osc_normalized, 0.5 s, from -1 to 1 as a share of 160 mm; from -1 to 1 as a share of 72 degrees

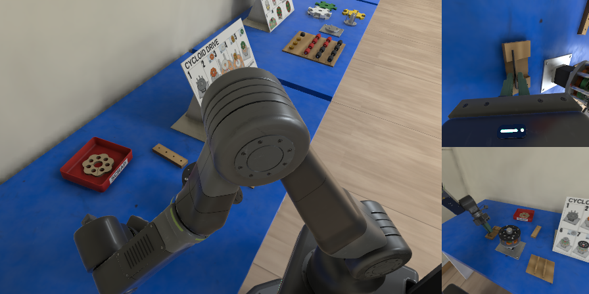R 490 153 26, 0 -50 -86, 2 -86 50, 10. Base. Camera 220 444 736, 27 -67 -69, -89 -45 9

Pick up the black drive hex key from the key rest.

[-0.001, -0.004, -0.009, -0.001, -0.005, 0.000, 1.00, 0.000, 0.000, 0.000]
